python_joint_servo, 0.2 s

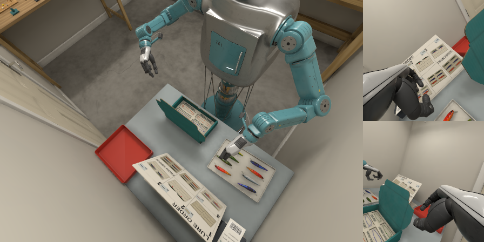R joints -2 50 9 124 85 -50 0, 420 -239 260, 17 59 -79, 85 31 42, 13, tips 15 26 125, 15 67 126, 6 43 75. L joints 14 49 -12 118 34 -57 29, 505 305 191, 29 -11 -95, -95 8 -30, 12, tips 17 -28 106, 17 -67 108, 6 -43 74. Torso joints 405. Base. Camera 719 345 1005, -23 -34 -91, -67 73 -11
right.servo_j([-0.034, 0.868, 0.157, 2.160, 1.489, -0.876, -0.005])
right.gripper.move(0.013)
right.move_thumb(0.015, 0.026, 0.125)
right.move_index(0.015, 0.067, 0.126)
right.move_middle(0.006, 0.043, 0.075)
left.servo_j([0.243, 0.856, -0.215, 2.055, 0.588, -0.997, 0.504])
left.gripper.move(0.012)
left.move_thumb(0.017, -0.028, 0.106)
left.move_index(0.017, -0.067, 0.108)
left.move_middle(0.006, -0.043, 0.074)
torso.move(0.405)
base.move(0.000, 0.000, 0.000)

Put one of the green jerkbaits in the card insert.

right.servo_j([-0.033, 0.868, 0.157, 2.160, 1.490, -0.876, -0.005])
right.move_thumb(0.015, 0.027, 0.124)
right.move_index(0.015, 0.066, 0.125)
left.servo_j([0.316, 0.749, -0.362, 2.009, 0.382, -1.225, 0.564])
left.gripper.move(0.013)
left.move_thumb(0.017, -0.027, 0.106)
